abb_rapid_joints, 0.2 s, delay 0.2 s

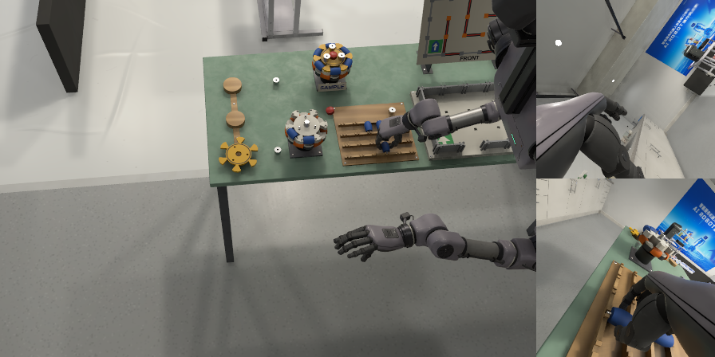R joints -36 2 104 -9 -32 17, 245 -297 830, 0 0 -100, 99 -16 0, 11, tips 14 28 124, 22 64 125, 5 43 71, -11 40 63, -27 38 57. L joints -18 8 125 158 25 -167, 484 216 1095, 72 25 -65, -69 13 -71, 96, tips 15 12 123, 26 -105 124, 5 -106 125, -16 -106 122, -40 -102 103. Torso joints 632. Base. Camera 781 836 2556, -5 -51 -86, -100 8 1
T_ROB_R: MoveAbsJ [-36.3,2.2,104.1,-8.8,-31.6,17.1], vmax, fine, tool0;
T_ROB_R: g_MoveTo 11.1;
T_ROB_R: Set_thumb [14.1,27.6,123.8];
T_ROB_R: Set_index [22.0,64.1,124.8];
T_ROB_R: Set_middle [5.0,43.4,71.4];
T_ROB_R: Set_ring [-11.4,40.2,63.2];
T_ROB_R: Set_little [-27.1,37.7,56.6];
T_ROB_L: MoveAbsJ [-18.1,8.1,125.2,158.5,24.9,-167.1], vmax, fine, tool0;
T_ROB_L: g_MoveTo 96.0;
T_ROB_L: Set_thumb [15.0,12.0,123.1];
T_ROB_L: Set_index [25.9,-105.4,124.4];
T_ROB_L: Set_middle [5.0,-106.2,125.3];
T_ROB_L: Set_ring [-16.1,-106.3,121.7];
T_ROB_L: Set_little [-39.7,-102.0,103.2];
Set_torso [631.8];
Set_base [0.0,0.0,0.0];

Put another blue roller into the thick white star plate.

T_ROB_R: MoveAbsJ [-37.3,1.8,110.2,-9.8,-36.1,18.1], vmax, fine, tool0;
T_ROB_R: g_MoveTo 0.0;
T_ROB_R: Set_thumb [16.0,39.5,120.8];
T_ROB_R: Set_index [21.0,53.6,122.0];
T_ROB_R: Set_middle [5.0,43.5,66.5];
T_ROB_R: Set_ring [-11.4,40.2,59.5];
T_ROB_R: Set_little [-27.1,38.2,53.6];
Set_base [0.1,-0.1,0.0];
